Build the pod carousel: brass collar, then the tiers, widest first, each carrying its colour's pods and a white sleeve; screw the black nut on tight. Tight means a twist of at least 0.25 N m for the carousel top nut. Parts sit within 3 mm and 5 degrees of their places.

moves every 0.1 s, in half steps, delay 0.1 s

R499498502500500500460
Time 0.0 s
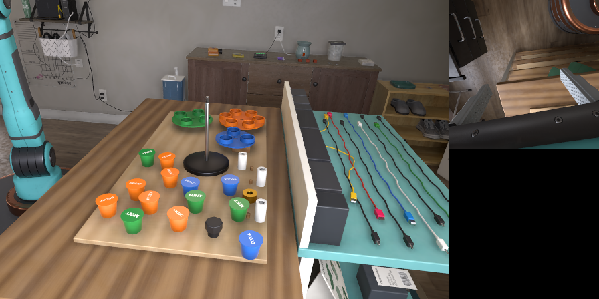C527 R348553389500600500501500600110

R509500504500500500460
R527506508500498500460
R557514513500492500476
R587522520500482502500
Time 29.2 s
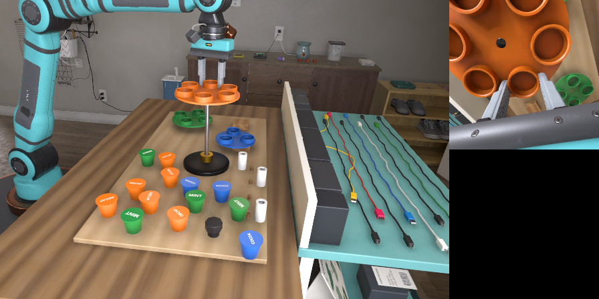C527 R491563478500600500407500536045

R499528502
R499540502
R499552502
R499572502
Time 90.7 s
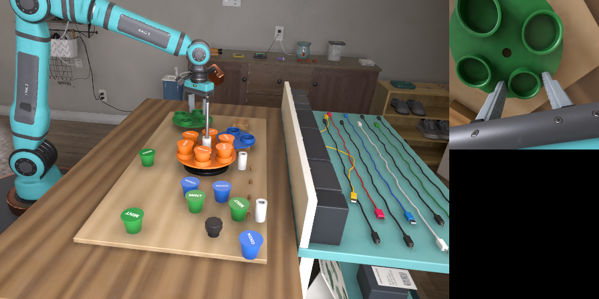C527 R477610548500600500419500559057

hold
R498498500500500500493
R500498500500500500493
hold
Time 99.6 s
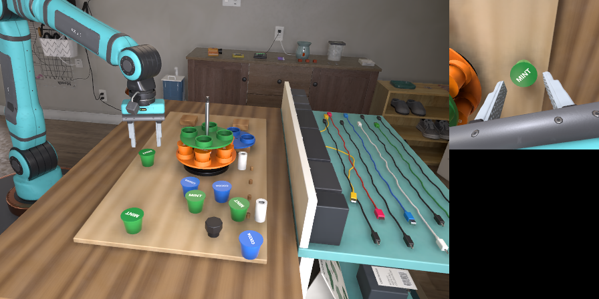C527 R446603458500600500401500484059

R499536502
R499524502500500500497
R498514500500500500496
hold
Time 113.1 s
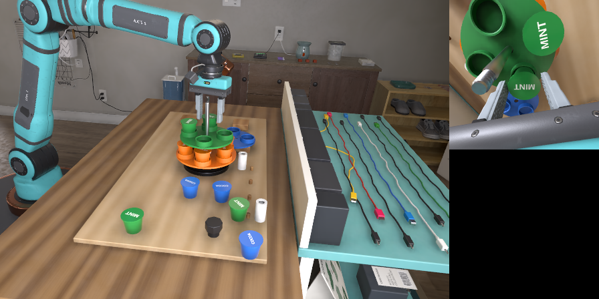C527 R490586474500600500406499535053

R498480500
R498460499
R494432483500504498500
R489414464500508498500
R483416428500514500500
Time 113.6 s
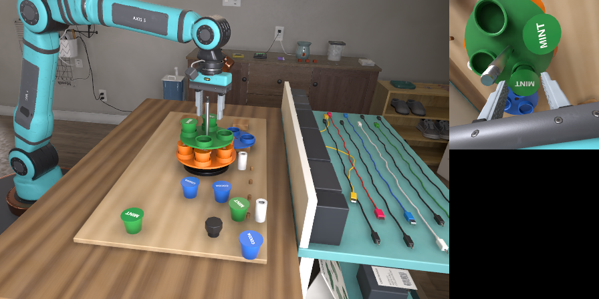C527 R490581473500600500407500536053

R482432397500520500505
R491464375500526500500
R502492362500528500500
R519518358498530500500
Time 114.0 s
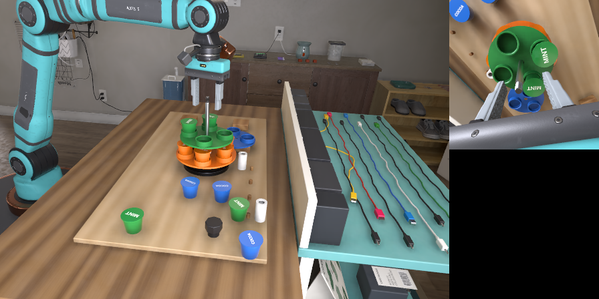C527 R489571458500600501411500545058

R532538359498530500500
R543550362498530500500
R548558367498530500500
R553562370498530500500
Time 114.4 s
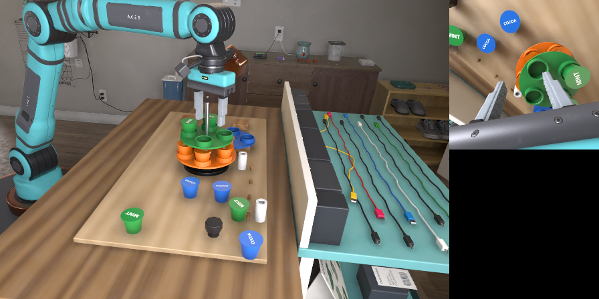C527 R494577437500600501419500558058

R556564372498528500500
R556566374500528498500
R555568376500528498500
R551570385500524498500
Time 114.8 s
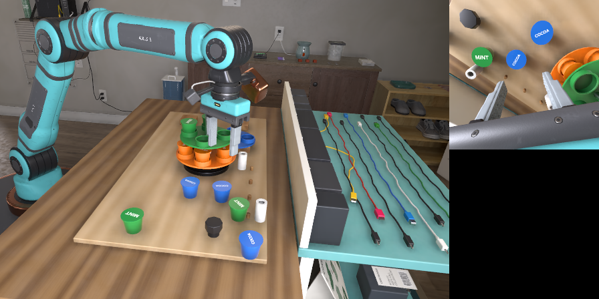C527 R503587418500600501429499570058

R545572397498520500500
R535564424
R523552449
R510532475
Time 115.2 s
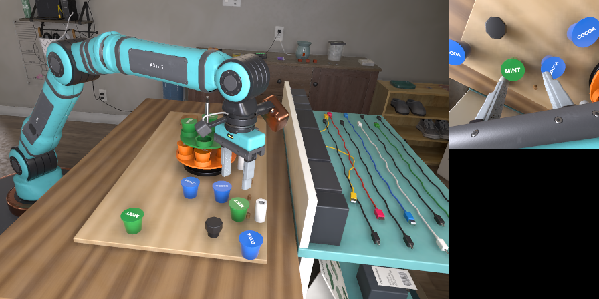C527 R510598403499600501436499577058

hold
R499506496
hold
hold
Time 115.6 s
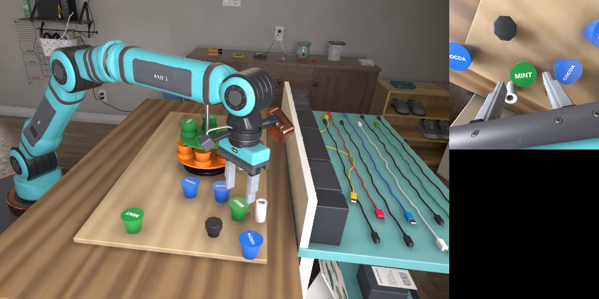C527 R511601400500600500437500577058

hold
R499510502500500498500
R499522502
R499536502
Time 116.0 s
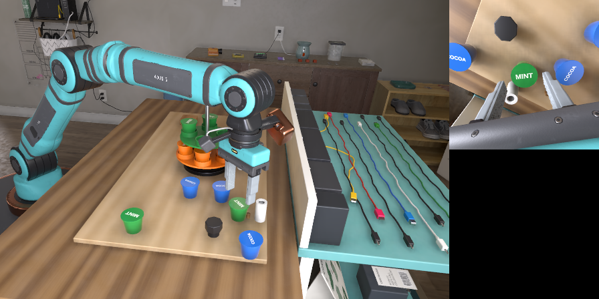C527 R511602400500600500436500577058

R499540502
R497534503
R499524502500500500497
R499512502500500500496
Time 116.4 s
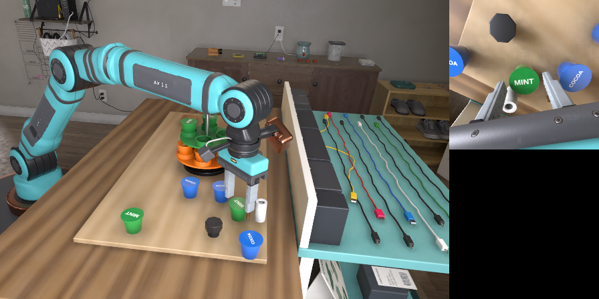C527 R511608400500600500437500577058

R499506502
R499502502500500500497
hold
R498498500500500500497
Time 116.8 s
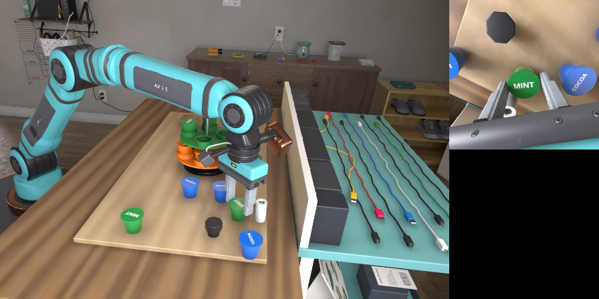C527 R511610400500600500437500577051

hold
R498496500500500500497
hold
hold
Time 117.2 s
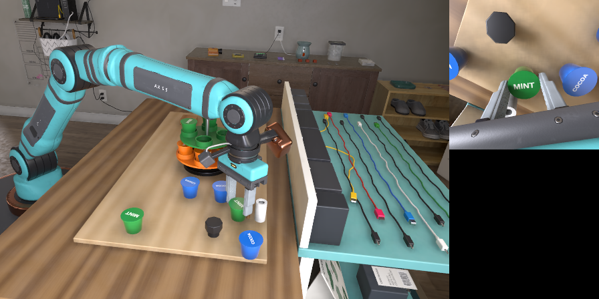C527 R511610400500600500437500577047

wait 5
R497478503
R497456505
R495428515500502500500
R493410532500506500500
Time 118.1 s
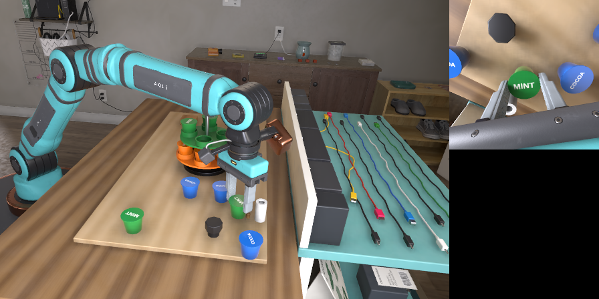C527 R511605400500600500437500577047

R491404566500516500500
R484408598500526500500
R481418626500536500500
R478428641500540498500
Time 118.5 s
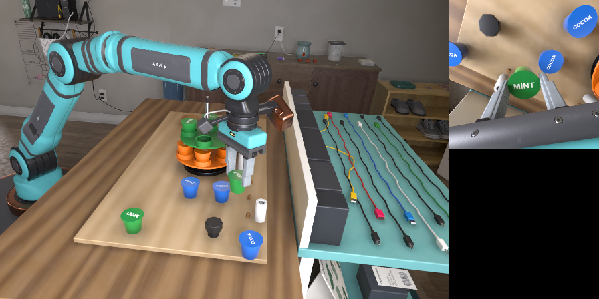C527 R509592412500600500445500584047

R478436647500542498500
R477442652500542500500
R477446654500542500500
R477450654500542500500
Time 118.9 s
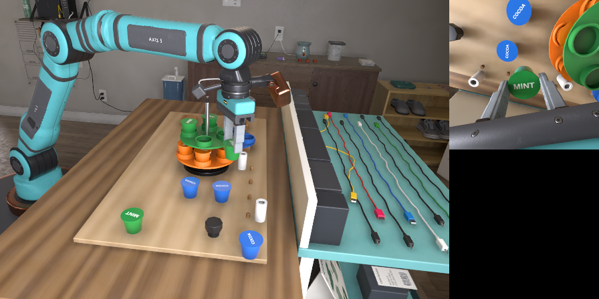C527 R506583434500600500465500594047

R478458649500538500500
R478468639500530500500
R483486611500520500500
R488502579
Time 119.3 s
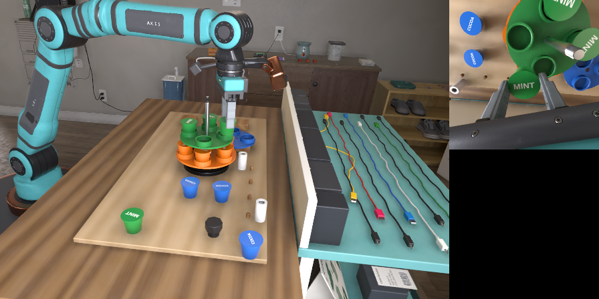C527 R503578455500600499482501598047

R492508545
hold
hold
hold
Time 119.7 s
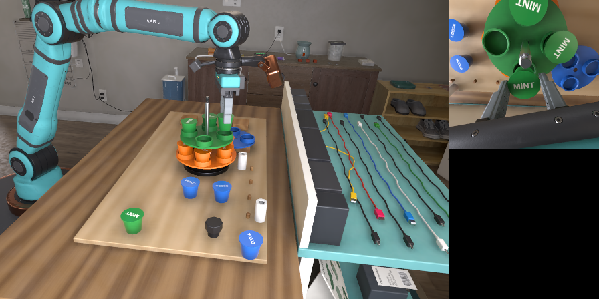C527 R502580460500600500484500599047

hold
R498504500
R498514500
R498524500
R499530502
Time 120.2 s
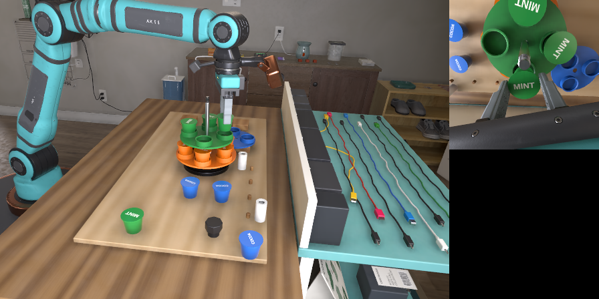C527 R502581460500600500484500599047

R499526502
R499520502500500500507
R499512502
hold
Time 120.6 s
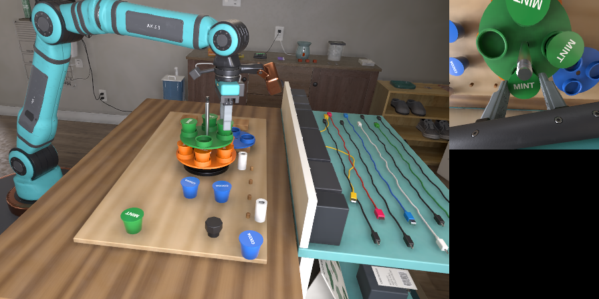C527 R502585460500600500484500599054

hold
hold
hold
R497480503
R496462501
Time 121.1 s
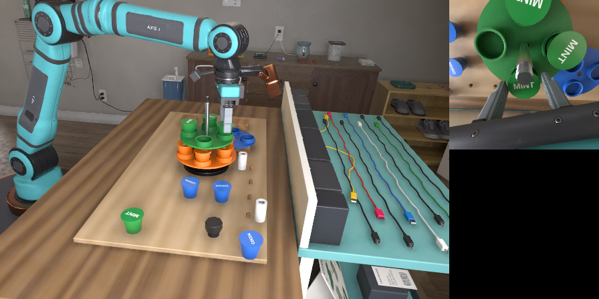C527 R502586460500600500484500599054

R494440493
R489432480500502498500
R478442452500508500500
R467462422500512500505
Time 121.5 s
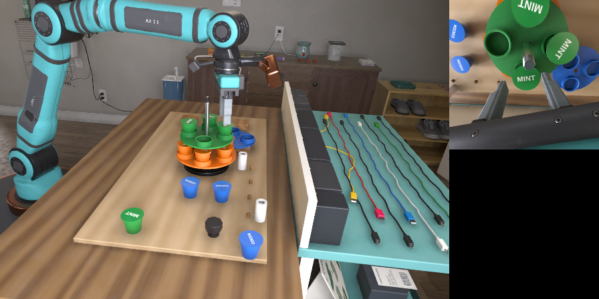C527 R501577457500600500484500599054

R456488395500520500500
R450510376500526500500
R442524370500530500500
R437532367500532500500
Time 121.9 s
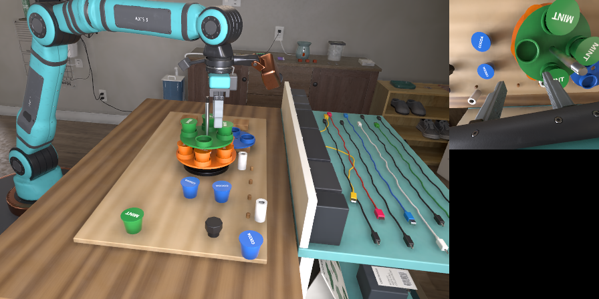C527 R495577441500600500496500600059

R432536368500534500500
R426538372500534500500
R419538375498534500500
R412538379498534500500
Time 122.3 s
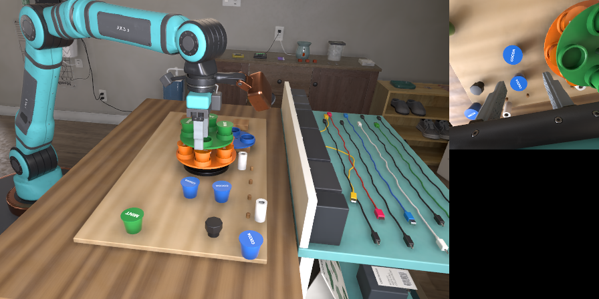C527 R485583421500600501514499599059

R405538385498534500500
R398538391498532500500
R395540396498532500500
R394540400498532500500
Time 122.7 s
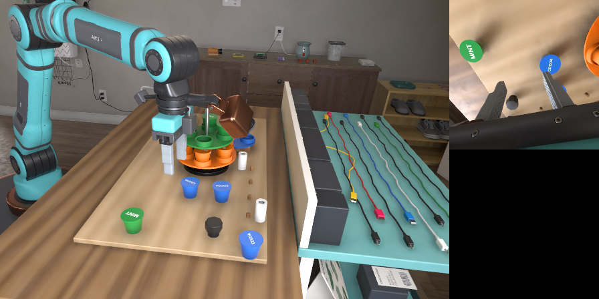C527 R471589403500600500530500595059

R398546407498528500500
R409550419500522500500
R430548439
R451542460
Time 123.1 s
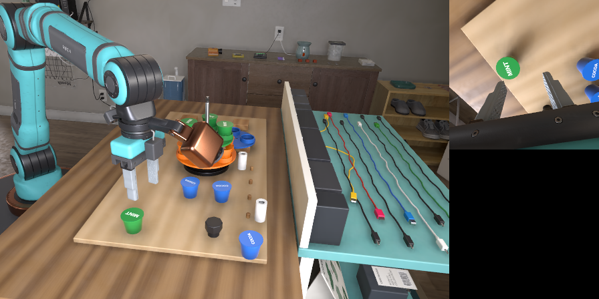C527 R457597390500600501543499590059

R473528480498502500500
hold
hold
hold
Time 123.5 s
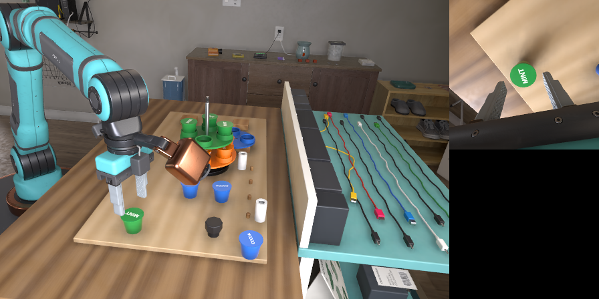C527 R454601387500600500543500590059

hold
R498512500
R500526498
R500540498
R500544498
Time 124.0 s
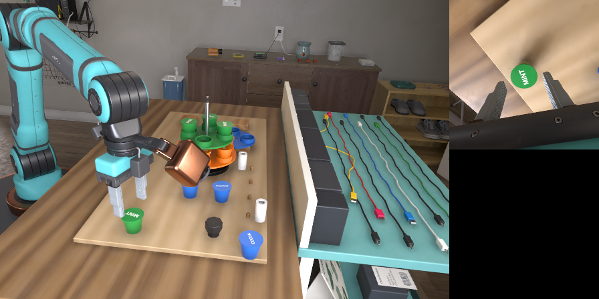C527 R454603387500600500543500590059

R498536500
R499524502500500500497
R499512502
R499506502500500500497
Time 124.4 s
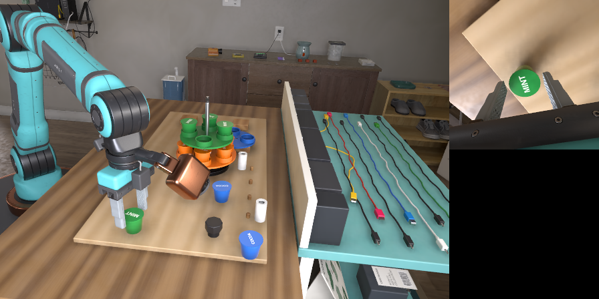C527 R454609387500600500543500590056

hold
R498500500500500500497
hold
R498496500500500500497
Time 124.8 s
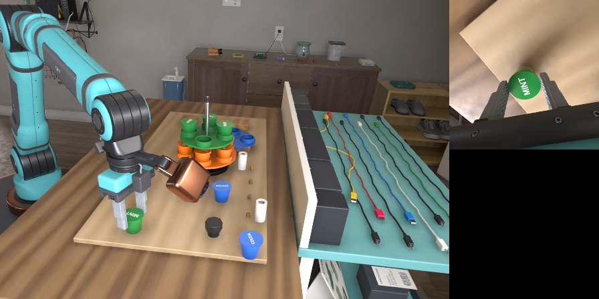C527 R454610387500600500543500590050

hold
R499496502500500500497
hold
R499496502
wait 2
R499480502
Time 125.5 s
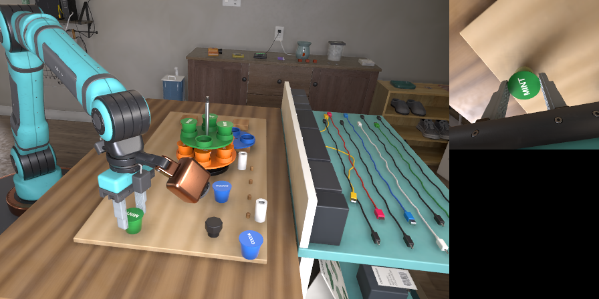C527 R454610387500600500543500590047

R501460506
R509436522500504498500
R521418544500510498500
R536414572500518500500
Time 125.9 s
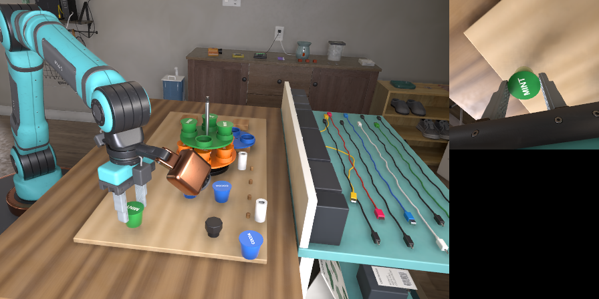C527 R455603389500600500545500589047

R551418593500526500500
R561428609500530500500
R566436620500532500500
R567444626500534500500
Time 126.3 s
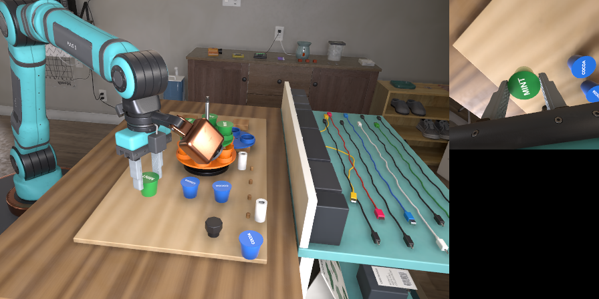C527 R463592403500600500557500582047

R569448627500534500500
R569450627500534500500
R570450629500534500500
R570452629500534498500
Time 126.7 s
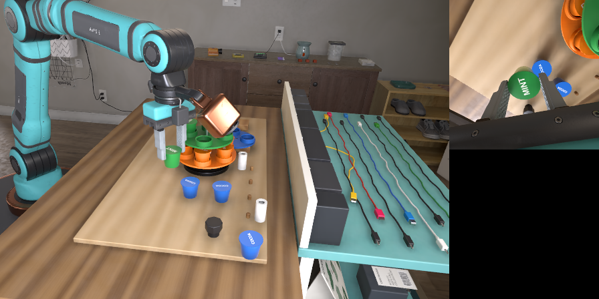C527 R474585422500600500571501571047

R568456628500534498500
R564466622501528498500
R559476611502522500500
R548492589502514500500
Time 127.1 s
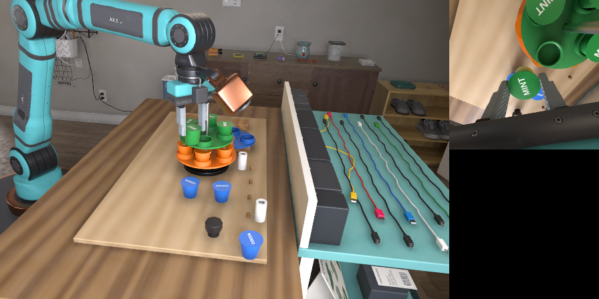C527 R483579440500600499581500559047

R534502564
R517506537
hold
hold
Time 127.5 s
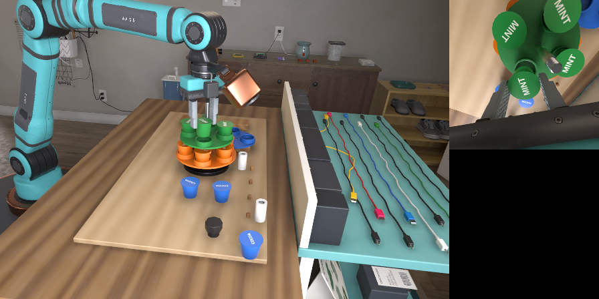C527 R488580448500600500583500556047

hold
R499498502
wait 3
R499506502
R499514502
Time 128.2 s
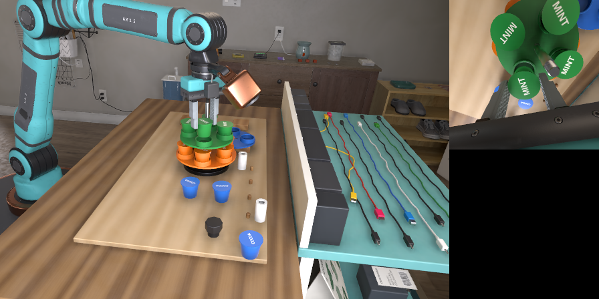C527 R488580448500600500583500556047

R499524502
R499528502
R499526502
R499520502498500500507
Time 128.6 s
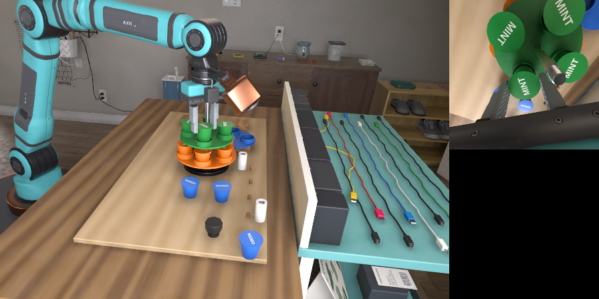C527 R488585448500600500583500556047

R499512502
hold
R499500502500500500500
hold
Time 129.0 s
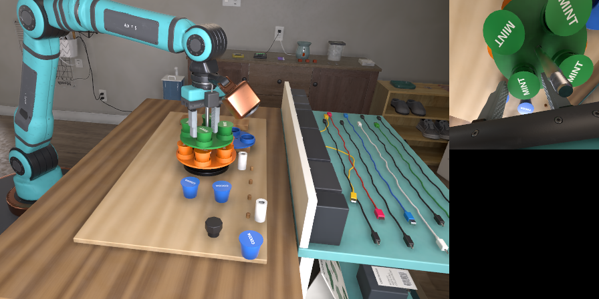C527 R488586449500600500583500556054

hold
R499480502
R500460502
R506436501500498500500
R518424500500496500500
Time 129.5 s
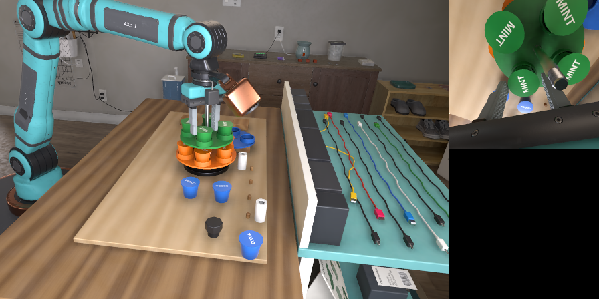C527 R488582449500600500583500556054

R549436497500486500500
R579462494500476500497
R608498495500466500500
R623530499500458500500
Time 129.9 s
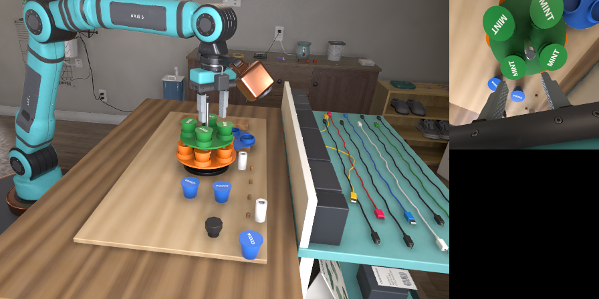C527 R498575448500600500577500564054

R613560518500456500500
R591582536500456498500
R562596553500458498500
R536600557500464498500
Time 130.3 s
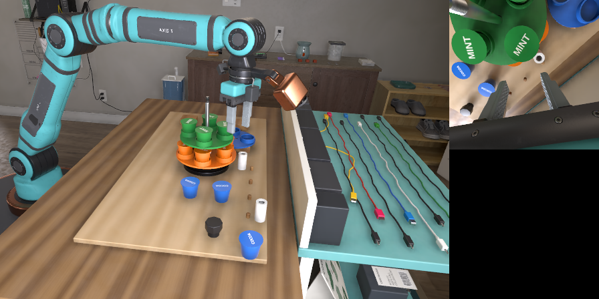C527 R513586451500600500560501580051

R519590547500474498497
R508572533
R502544516500494500497
hold
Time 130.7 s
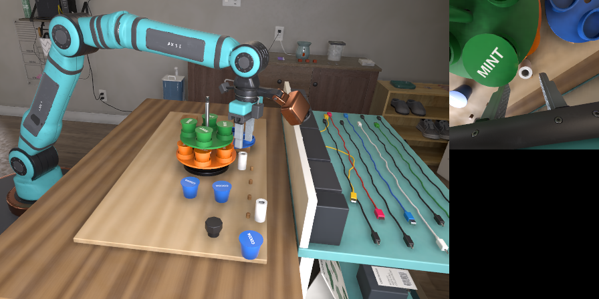C527 R515598457500600499551500586045

R499508504500500500497
hold
hold
hold
R498514500
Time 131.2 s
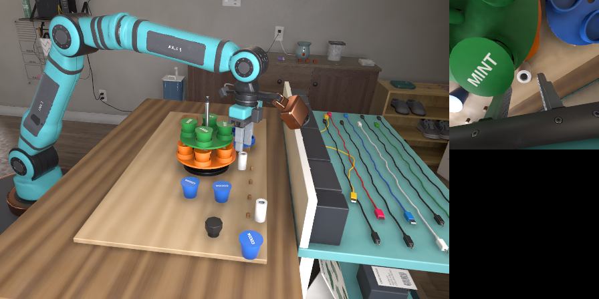C527 R516600458500600499551500586042

R498530500502500500500
R498538500
R498534500
R499520502
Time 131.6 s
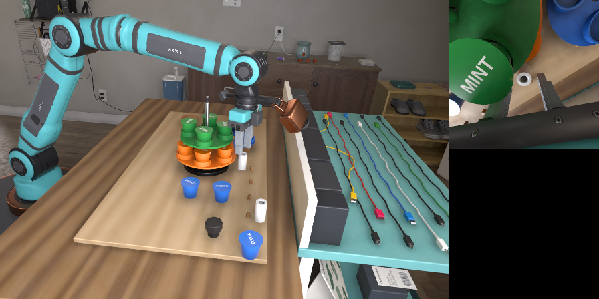C527 R516604457500600500551500586042

hold
hold
R499498502500500500495
hold
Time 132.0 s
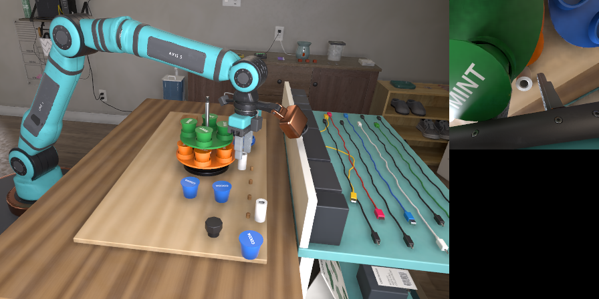C527 R516606457500600500551500586041

R498498500500500500495
hold
R498496500500500498495
hold
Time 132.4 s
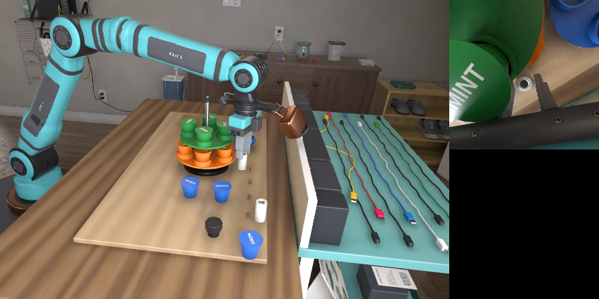C527 R516606457500600501551500586027

R499496502498500500495
hold
hold
R499498502500500500495
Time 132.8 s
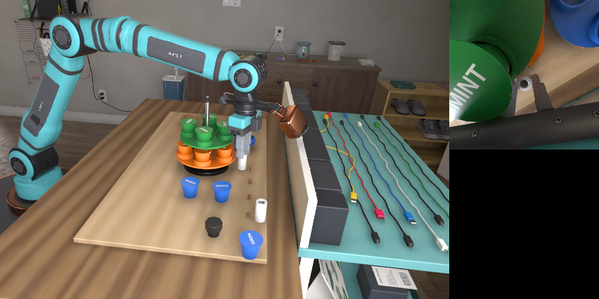C527 R516606457500600500551500586025

hold
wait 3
R499478502
R499456502
R497420503
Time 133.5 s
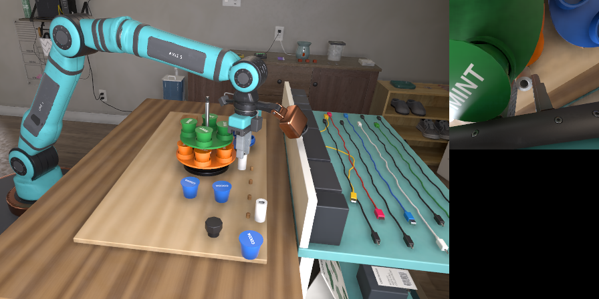C527 R516605457500600500551500586024

R494390501
R492366502
R488350503
R479342505
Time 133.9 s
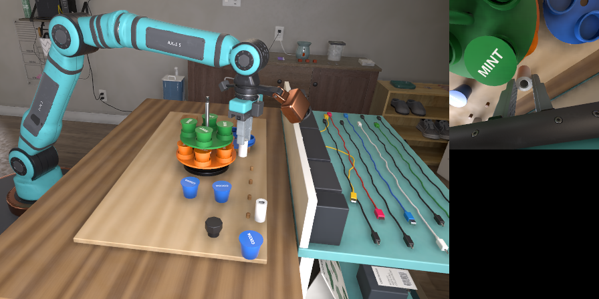C527 R515590457500600500551500586024

R469340507
R455344509
R441348510
R423360512
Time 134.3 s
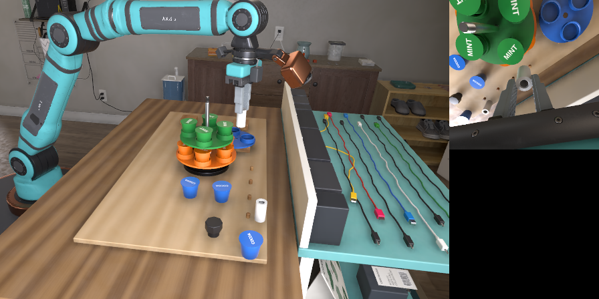C527 R511567458500600500551500586024

R407376516
R397412516
R397446518
R419486515
